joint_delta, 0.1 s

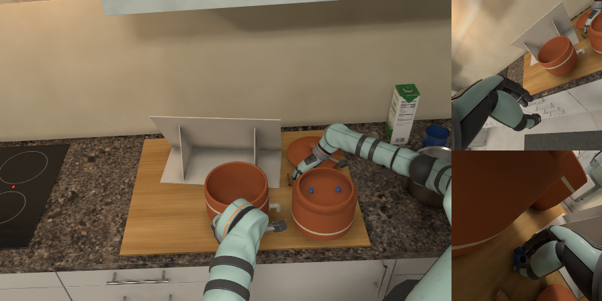R joints 51 38 -31 50 103 -77 -33, 594 -275 26, 0 0 -100, 55 84 0, 18, tips 13 24 104, 18 55 105, 3 55 105. L joints 96 94 -69 127 114 -80 68, 404 230 347, 0 0 -100, -97 25 0, 25, tips 13 -21 104, 18 -59 106, 3 -58 105. Torso joints 343. Base. Camera -58 589 1127, 58 -47 -66, -68 -73 -7

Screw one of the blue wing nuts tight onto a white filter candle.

R500504500509501496509485t501515496i499491497m500495498 L500500500500500500500501t500500500m500499500
